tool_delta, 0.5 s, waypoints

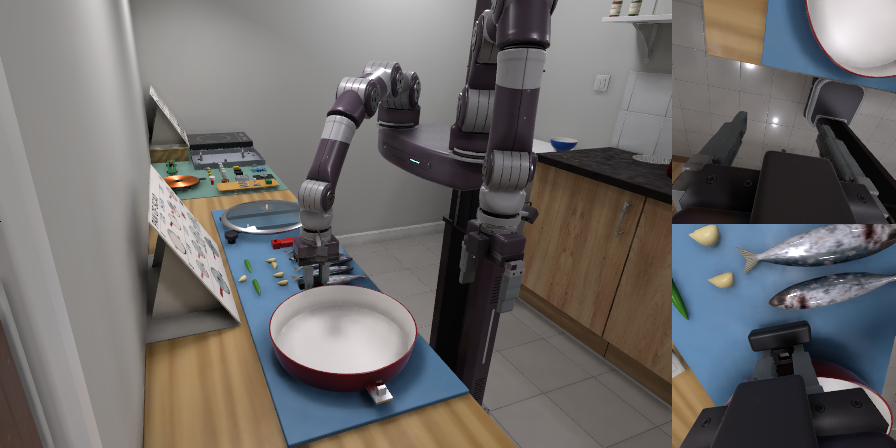R -35 528 872, 0 100 1, 93 0 36, 25. L 279 408 674, 0 100 -1, -37 1 93, 94. Base. Camera 577, 1 39 92, 100 -2 0

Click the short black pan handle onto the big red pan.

R500500502500500500487 L501500501499500500500 B500500500
